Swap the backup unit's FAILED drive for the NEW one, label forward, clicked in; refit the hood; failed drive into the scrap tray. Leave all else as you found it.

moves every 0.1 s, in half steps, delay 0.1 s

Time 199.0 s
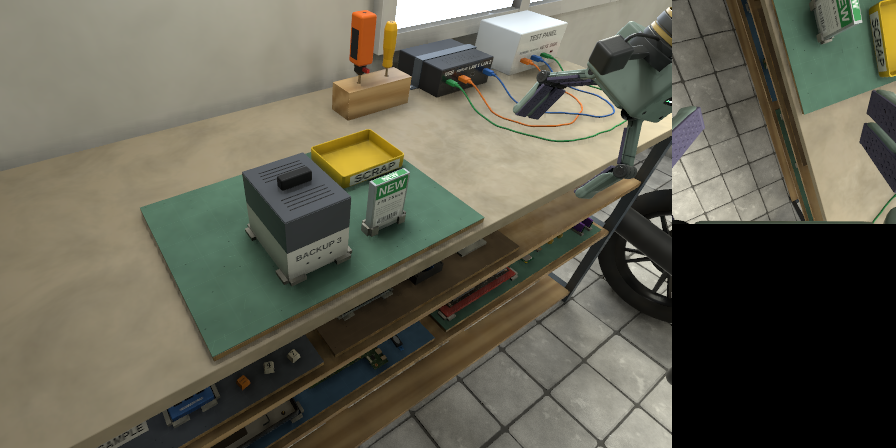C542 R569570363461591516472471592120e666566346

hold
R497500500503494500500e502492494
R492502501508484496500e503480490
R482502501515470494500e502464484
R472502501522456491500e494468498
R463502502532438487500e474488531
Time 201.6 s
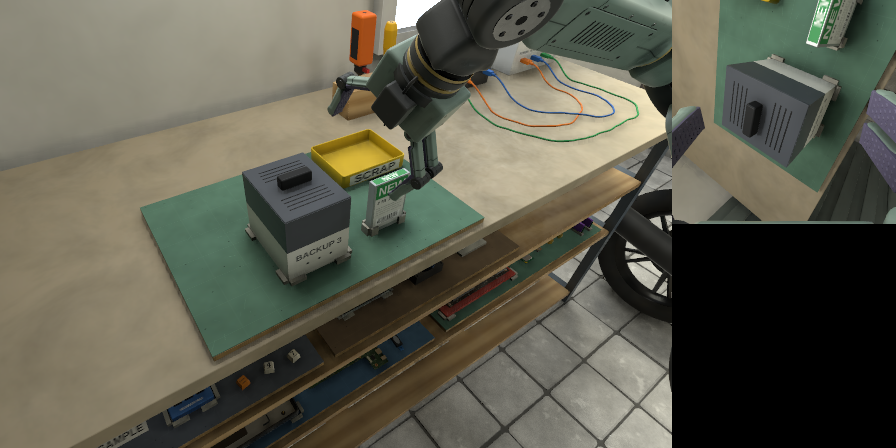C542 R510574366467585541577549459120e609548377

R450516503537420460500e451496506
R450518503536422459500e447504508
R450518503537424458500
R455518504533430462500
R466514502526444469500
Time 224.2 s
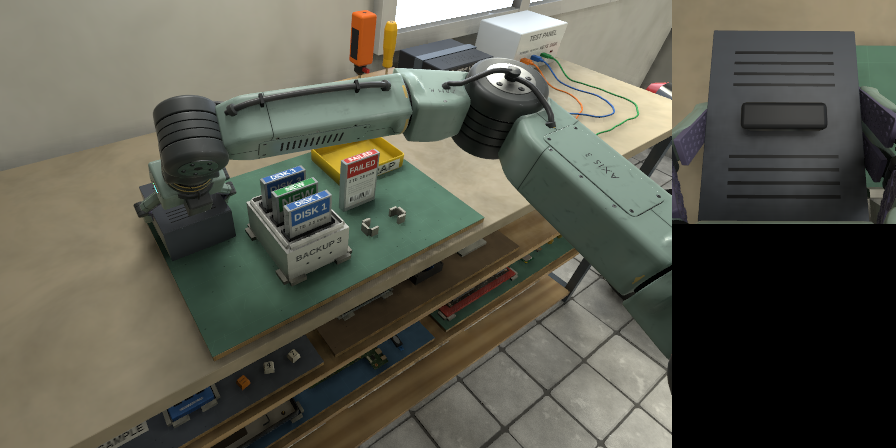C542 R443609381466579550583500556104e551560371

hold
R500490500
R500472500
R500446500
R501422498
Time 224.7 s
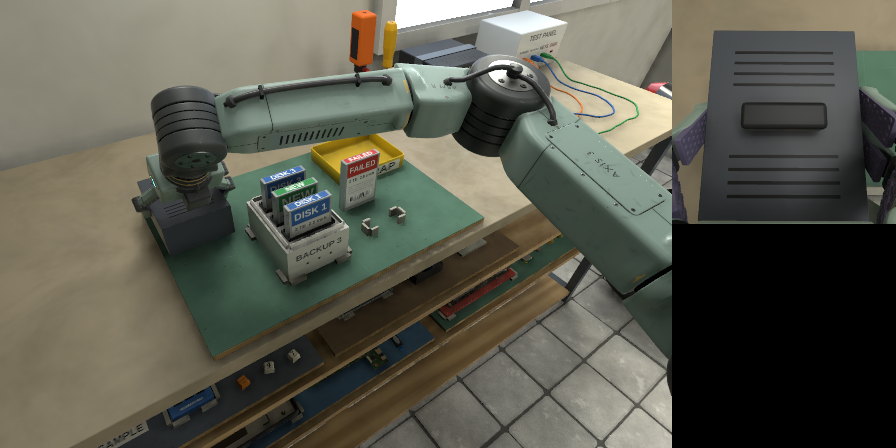C542 R443604381466579550583500556103e551558371

R505406496e502454487
R515404496e511450488
R535410494e524468501
R561426488e545488516
R584448485
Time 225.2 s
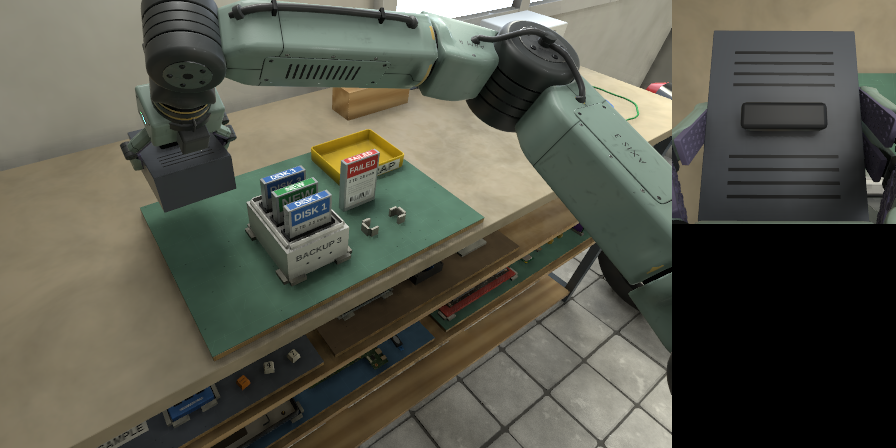C542 R450580379465579550582500557103e557549371

R595468484
R599482482
R601488478
R597492480e582492514
R596500482e582496511
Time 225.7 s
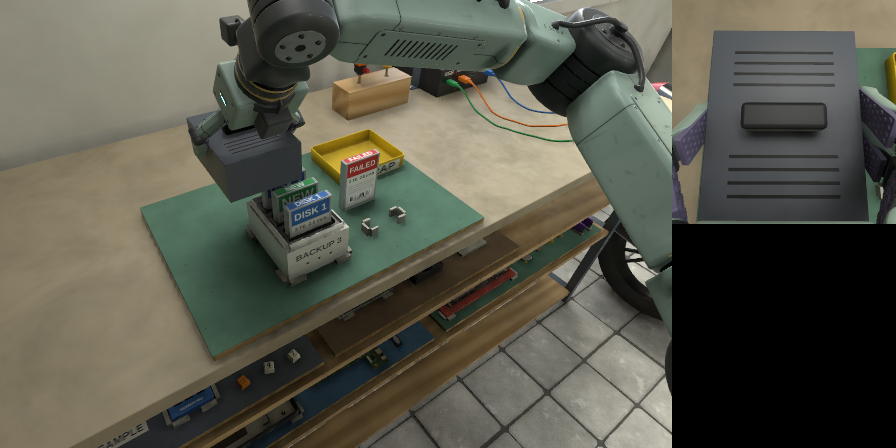C542 R476574374465579551582500557103e579547377

R575510486e564504508
R550522490
R524520495
hold
hold
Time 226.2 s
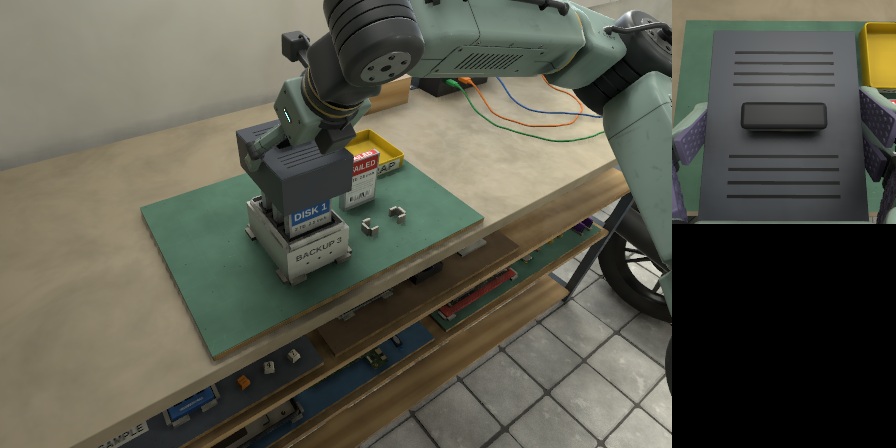C542 R488578372466579550583500556103e589548378

R500502500
hold
R500510500
R498528499
R498546499
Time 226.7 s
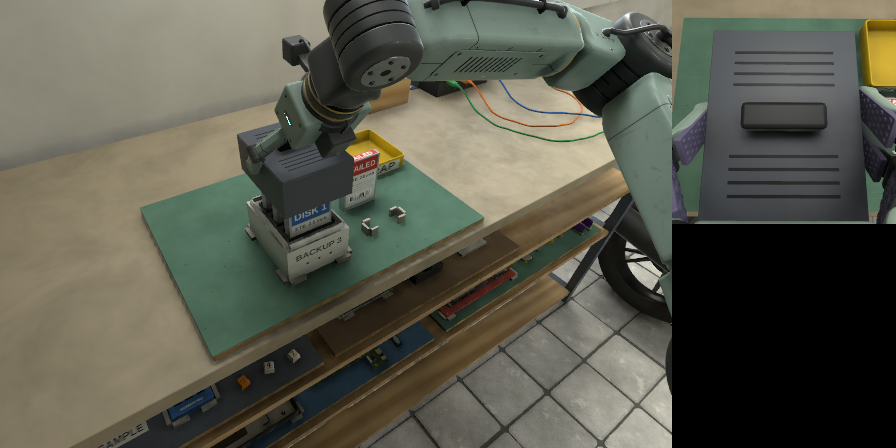C542 R488581372466579550583500556103e589550379

R500558500
R501554498
R501542498
R501526498e503506502
R502520501
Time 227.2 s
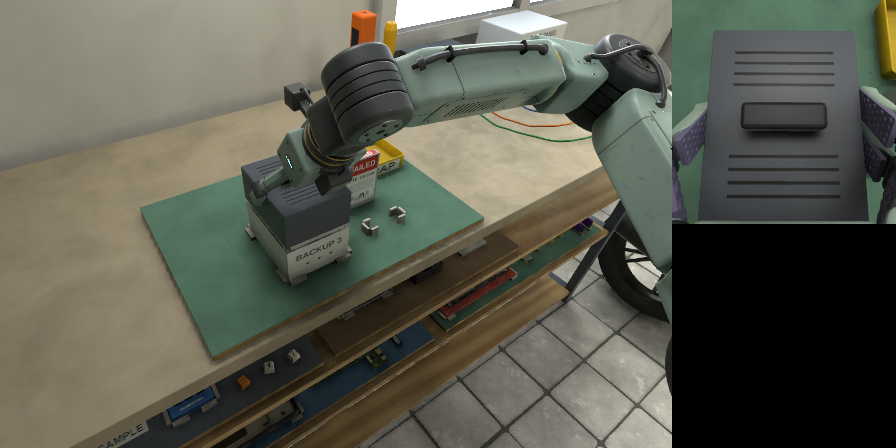C542 R488593372466579550583500556103e589555381

R500514500
hold
hold
R500504500500500500512
R500502500
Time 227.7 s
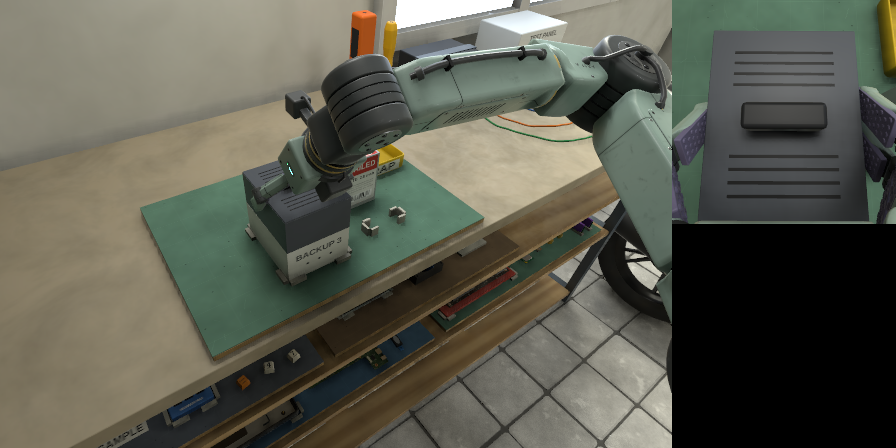C542 R488595372466579551583500556105e589556381

hold
R500494500
R500482500
R502464501
R511442508
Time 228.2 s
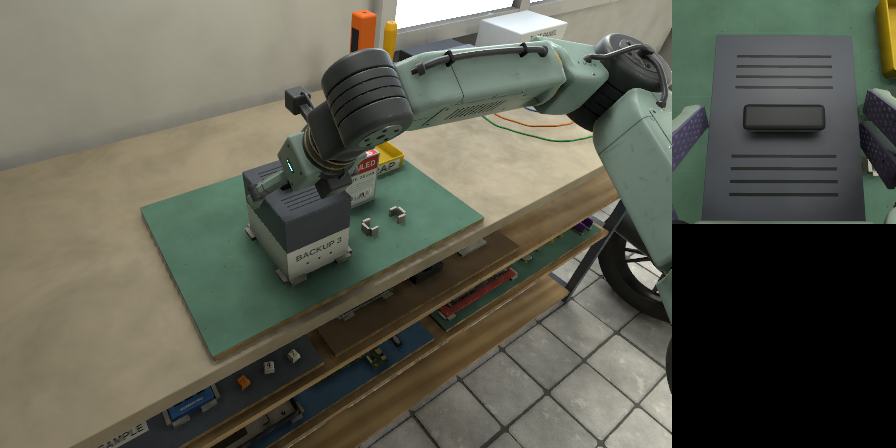C542 R488591372466579551583500556116e589554380

R524432521498500499500
R544444538e552486494
R562466554497500498500e572502497
R573490562e584520498
R572506561497500498500e582528497
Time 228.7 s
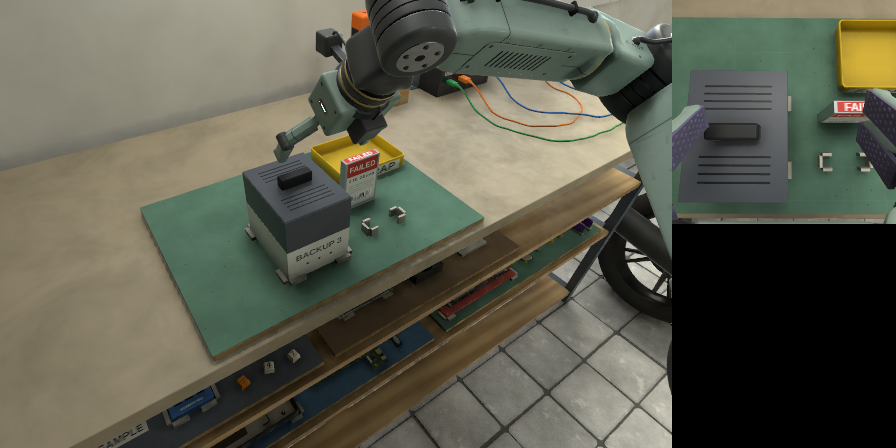C542 R501579383467581549583500556116e605553379

R568518559e578532493
R560524553498500499500e566534492
R542528537498500499500
R523528520
R508518506
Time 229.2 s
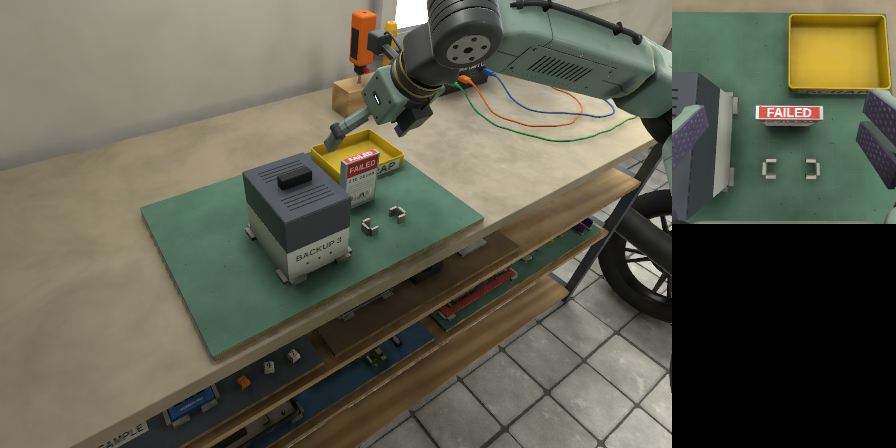C542 R514585395467582547582500557116e620562378

hold
R500500500
hold
R500504500500502500466
R498520503
R494538508
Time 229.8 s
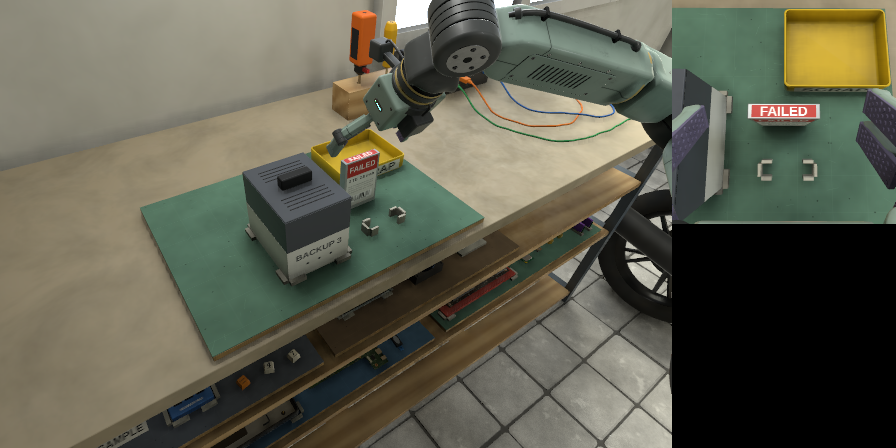C542 R514588395468582548583500556112e620563378

R493546510
R494542508
R498526503
hold
hold
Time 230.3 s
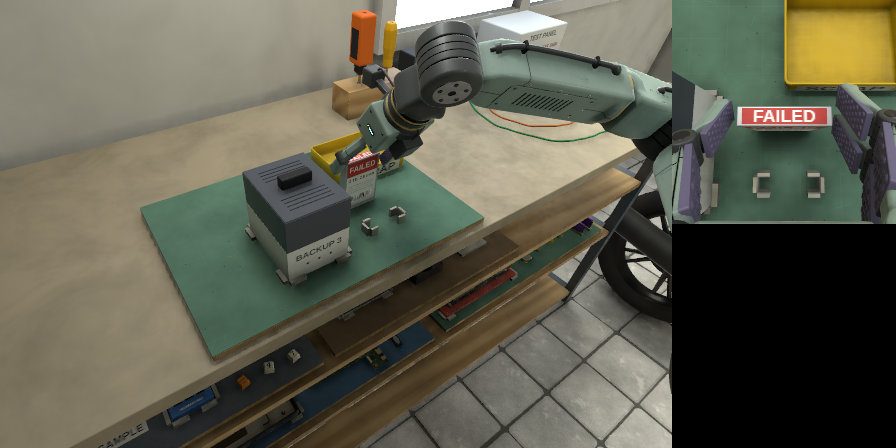C542 R513596397468582548583500556082e620568379

hold
R502500501500500500470
hold
R500500500
hold
hold
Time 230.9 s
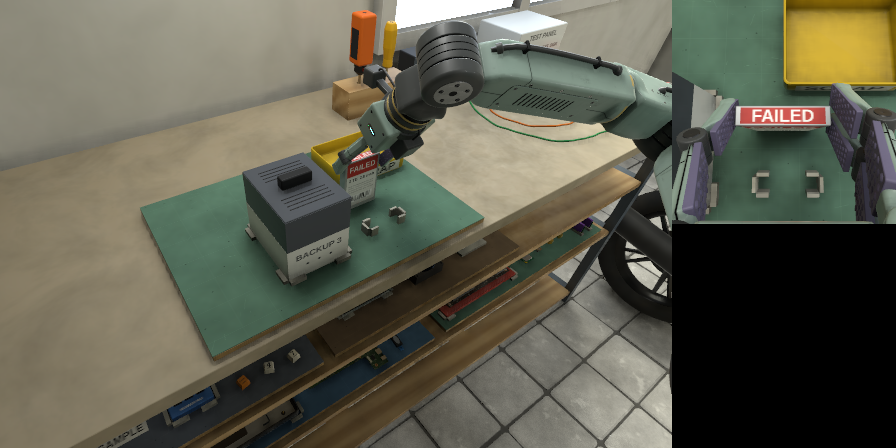C542 R513596397468582548583500556070e620568379

hold
R500490503
R499474504e500480497
R501454518
R502440541
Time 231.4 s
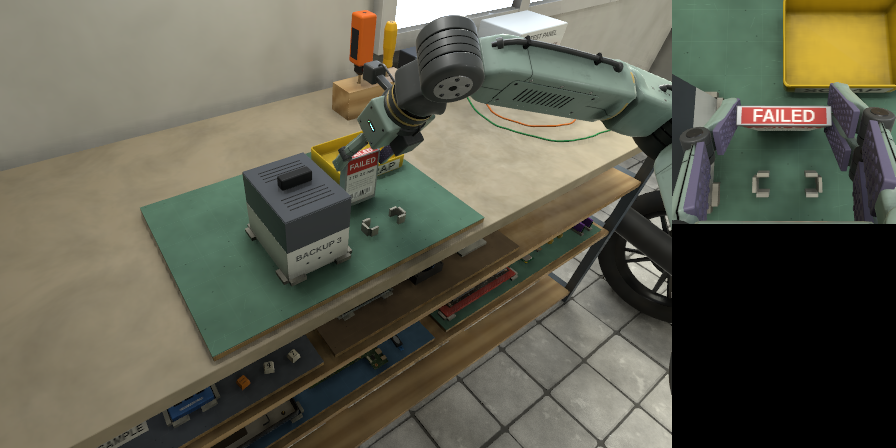C542 R513593398468582548583500556069e620564379

R502444567
R504458585500498500500
R504474595
R504486601e490500503
R504514585
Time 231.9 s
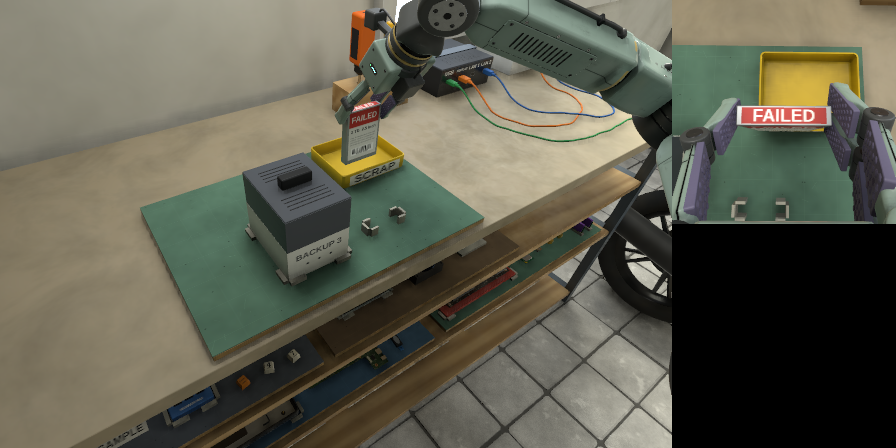C542 R513581418467582546582500557069e617563379

R504546558
R501560528
R502554511
R500536500
R500522497
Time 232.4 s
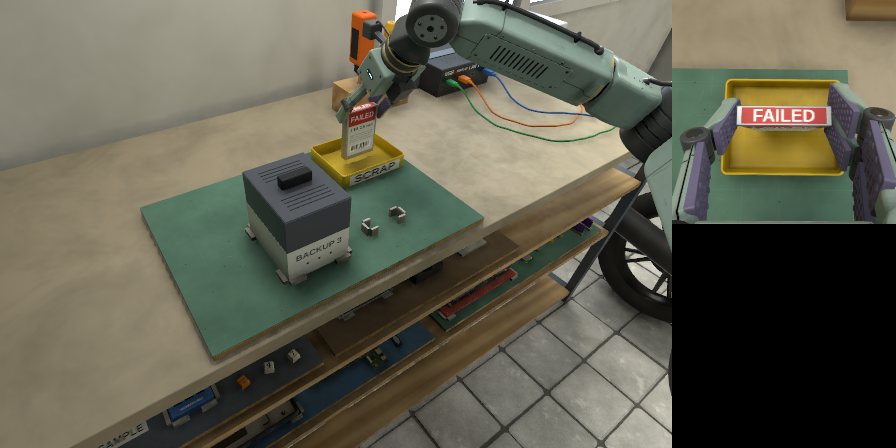C542 R514593430467582547582500557069e618570380

R501514498
hold
hold
hold
R500502500498500499540
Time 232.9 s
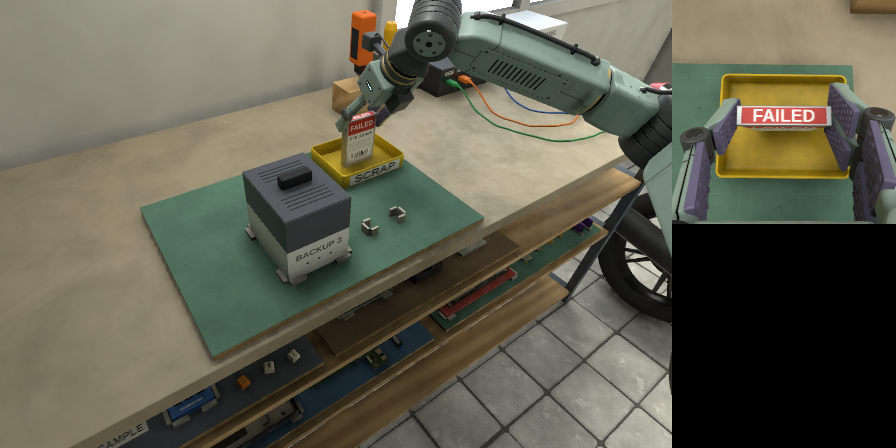C542 R514595429467582548582500557069e618571380

R500500500500500500540
R500498500500500500540
R500496500500500500540
R500484500500500500536
R501466498e500474497
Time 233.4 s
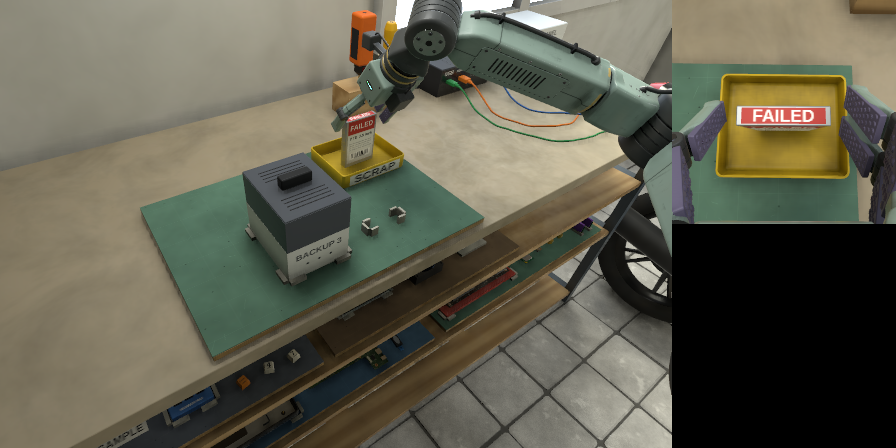C542 R514594429467582547582500557101e618571380

R508444489
R516430479
R524432465
R527442458
R523458462
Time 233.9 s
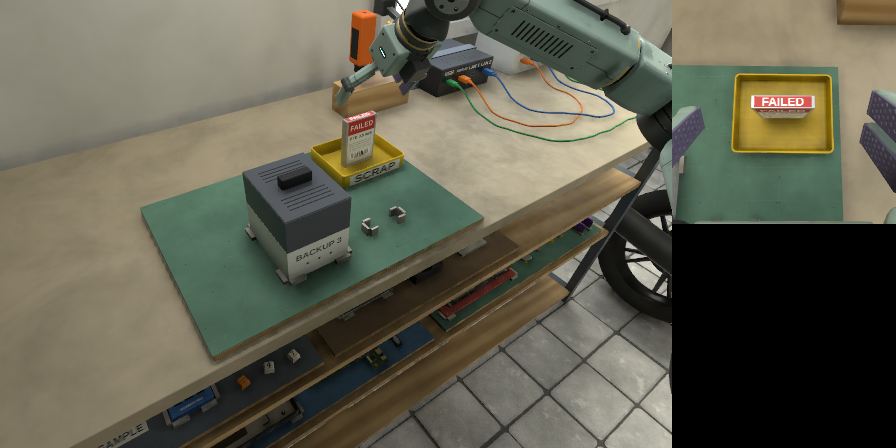C542 R519577422467582548582500557120e621562378

R516472475
R508488486
hold
hold
R502500501
hold
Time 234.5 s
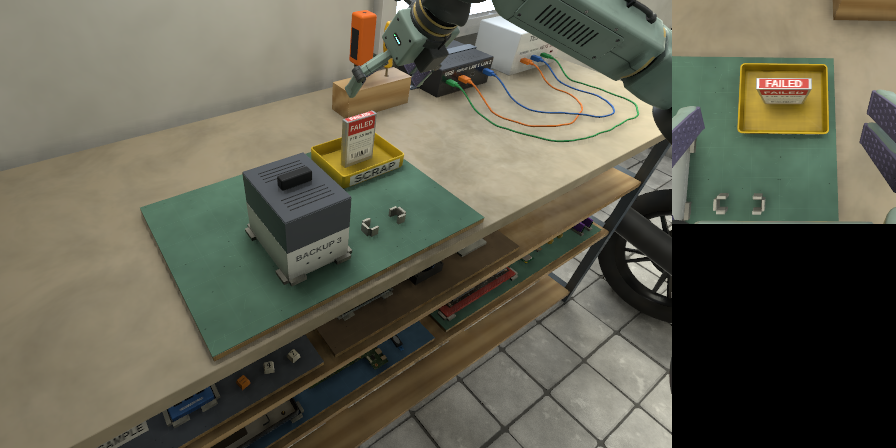C542 R521574419467582547582500557120e623560377

R500500500
hold
hold
hold
hold
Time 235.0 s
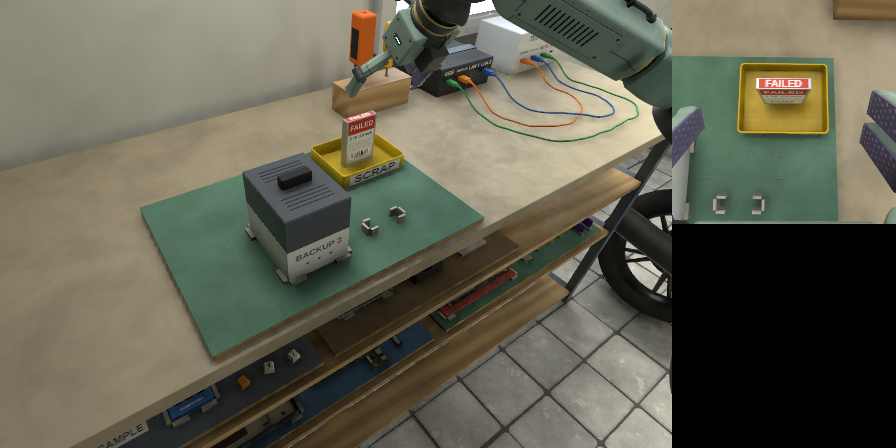C542 R521574419467582547582500557120e623560377

hold
hold
hold
hold
hold
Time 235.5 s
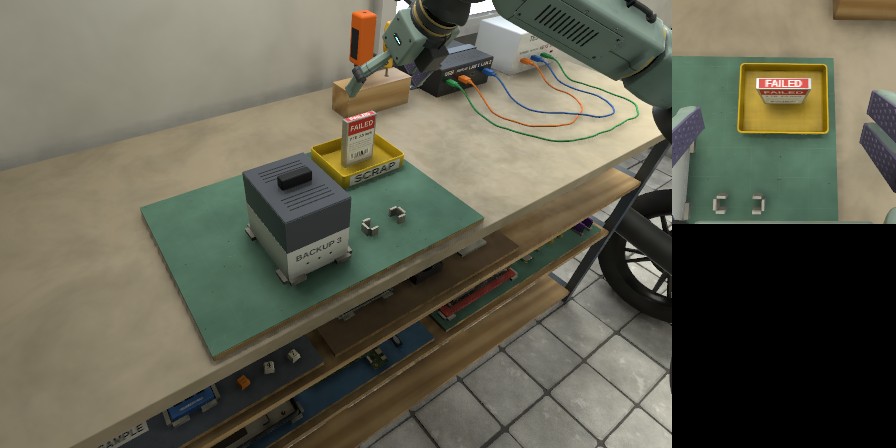C542 R521574419467582547582500557120e623560377

done
